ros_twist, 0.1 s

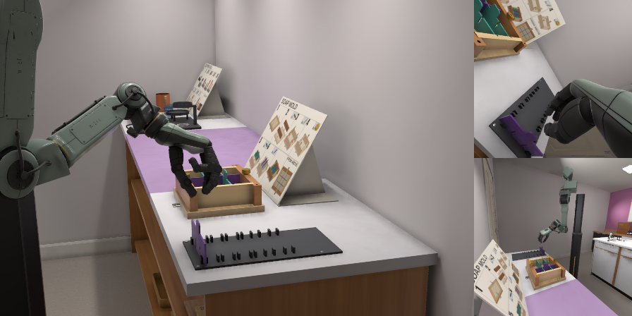R 256 314 156, 34 -18 -92, 65 76 10, 15, tips 19 39 149, 31 73 150, 9 72 150, -13 48 79. Base. Camera 984 -833 559, -46 85 -24, 88 48 -1

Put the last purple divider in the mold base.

twist: {linear: {x: 0.045, y: -0.086, z: -0.095}, angular: {x: -0.16, y: 0.24, z: -0.27}}
gripper: {position: 0.015}
thumb: {thumb_x: 0.000, thumb_y: 0.000, thumb_z: 0.000}
index: {index_x: 0.000, index_y: 0.000, index_z: 0.000}
middle: {middle_x: 0.000, middle_y: 0.000, middle_z: 0.000}
ring: {ring_x: 0.000, ring_y: 0.000, ring_z: 0.000}
cmd_vel: {linear: {x: 0.000, y: 0.000}, angular: {z: 0.00}}
